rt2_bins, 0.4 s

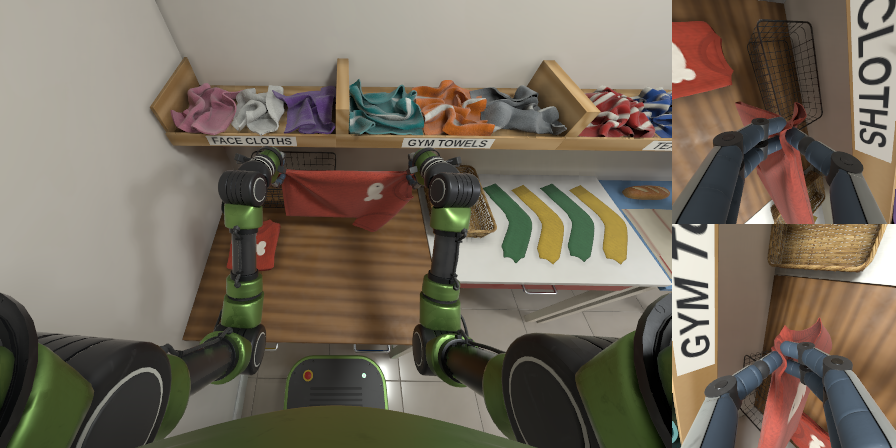R 628 -223 1132, 58 -1 -82, -79 -28 -55, 0, tips 0 -10 145, 12 5 146, -12 6 146. L 634 165 1131, 58 -1 -81, 77 -33 55, 0, tips 0 10 145, 12 -6 146, -12 -6 146. Base. Head 0 57. Camera 104 0 1679, 54 0 -84, 0 -100 0

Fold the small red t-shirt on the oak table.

0 127 128 125 128 128 128 254 128 128 128 128 128 128 128 128 128 127 129 126 128 128 128 255 128 128 128 128 128 128 128 128 128 128 128 128 128 128
